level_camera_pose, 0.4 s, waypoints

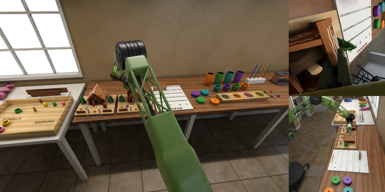R -46 655 963, 70 71 8, 70 -71 8, 6. Base. Camera 757, 0 60 80, 100 0 0
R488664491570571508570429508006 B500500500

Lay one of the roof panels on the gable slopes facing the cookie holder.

R488664491570571507571429508019
